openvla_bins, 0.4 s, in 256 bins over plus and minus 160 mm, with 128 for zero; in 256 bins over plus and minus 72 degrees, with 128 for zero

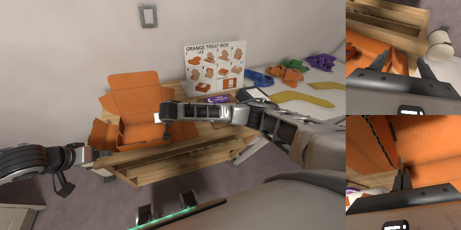R -34 26 588, -9 18 98, -98 14 -12, 2. L -286 160 447, 17 28 94, -96 27 10, 77. Base. Head -15 50. Camera 517, 0 -64 -76

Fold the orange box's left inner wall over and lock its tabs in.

128 128 128 128 128 128 0 64 129 131 136 141 120 178 128 128 128 128 128
